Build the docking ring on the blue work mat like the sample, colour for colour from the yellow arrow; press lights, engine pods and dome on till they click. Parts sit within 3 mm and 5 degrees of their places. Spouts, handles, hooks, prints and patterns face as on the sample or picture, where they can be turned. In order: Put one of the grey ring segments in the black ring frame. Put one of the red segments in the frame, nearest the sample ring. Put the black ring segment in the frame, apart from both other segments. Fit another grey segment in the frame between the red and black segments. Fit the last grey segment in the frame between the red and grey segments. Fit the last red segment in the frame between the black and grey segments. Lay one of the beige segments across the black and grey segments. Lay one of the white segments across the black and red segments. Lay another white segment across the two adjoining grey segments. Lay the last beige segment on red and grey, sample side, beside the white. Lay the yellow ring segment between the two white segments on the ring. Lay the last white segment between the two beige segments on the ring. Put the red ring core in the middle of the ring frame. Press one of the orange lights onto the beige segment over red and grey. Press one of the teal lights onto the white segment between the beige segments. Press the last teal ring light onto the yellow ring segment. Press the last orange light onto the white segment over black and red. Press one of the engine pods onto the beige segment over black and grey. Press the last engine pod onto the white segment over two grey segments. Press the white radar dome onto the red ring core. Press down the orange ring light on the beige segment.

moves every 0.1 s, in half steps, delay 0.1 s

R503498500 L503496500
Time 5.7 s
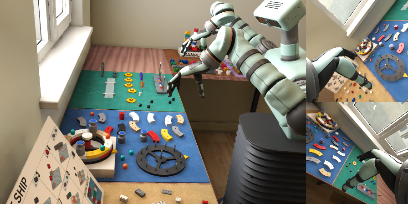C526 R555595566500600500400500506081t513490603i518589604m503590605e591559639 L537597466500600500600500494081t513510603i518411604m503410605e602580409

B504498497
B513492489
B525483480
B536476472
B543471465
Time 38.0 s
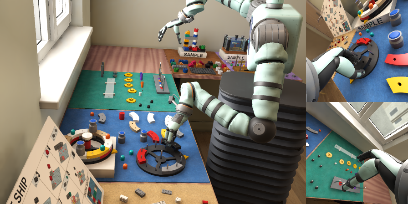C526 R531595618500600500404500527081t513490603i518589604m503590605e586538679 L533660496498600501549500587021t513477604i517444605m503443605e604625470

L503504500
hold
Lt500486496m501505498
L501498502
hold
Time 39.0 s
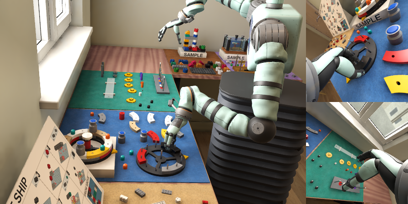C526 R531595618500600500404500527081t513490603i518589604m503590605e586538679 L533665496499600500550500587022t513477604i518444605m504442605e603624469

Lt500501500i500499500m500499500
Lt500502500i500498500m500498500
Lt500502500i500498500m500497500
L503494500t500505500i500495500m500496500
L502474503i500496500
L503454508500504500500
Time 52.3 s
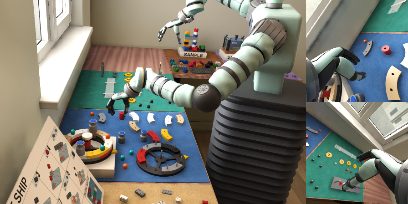C526 R531595618500600500404500527081t513490603i518589604m503590605e586537679 L479651531499600500598500479035t512484604i518437605m504437605e554600470

L448498555500462500500
L450500554500462500500
L453514551500464500500
L458528545500468500500
L477536529500480500500
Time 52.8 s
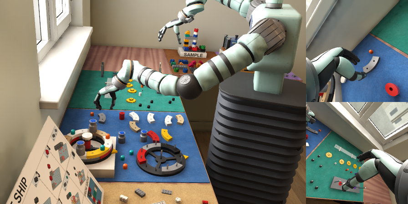C526 R531595618500600500404500527081t513490603i518589604m503590605e586537679 L464653546500600500599500514035t512484604i518437605m504437605e544603497

L492538513500492500500
R503496498 L501524502
L503508498501498502500
hold
L503498500500500500500
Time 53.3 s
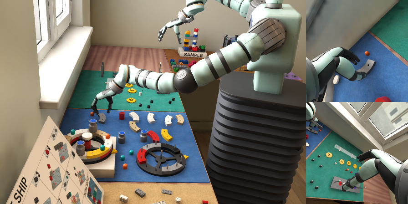C526 R531595618500600500404500526081t513490603i518589604m503590605e586537679 L461660549500600500598500521035t512484604i518437605m504437605e542602508

L503498500
hold
hold
hold
L503496498
hold
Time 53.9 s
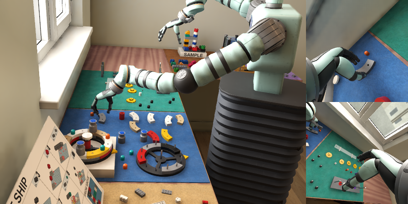C526 R531595618500600500404500527081t513490603i518589604m503590605e586537679 L461660549500600500598500521035t512484604i518437605m504437605e542602508

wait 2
R502496499 L502494499
R502494499e498508501 Le493508493
Re500514503 Le491522487
Re498516504 L502496499e491532484
R502494499e498516504 Le489534485
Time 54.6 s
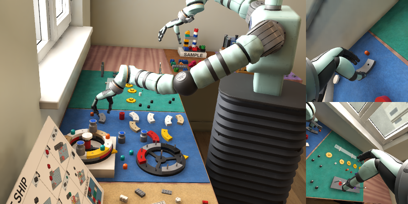C526 R531595618500600500404500527081t513490603i518589604m503590605e586539679 L461660549500600500598500521035t512484604i518437605m504437605e542605506

Re498518504 Le489538485
Re497520502 Le489540488
Re497520502 Le487538489
Re497520502 Le489536491
R503496500e497518502 L502496499e489530495
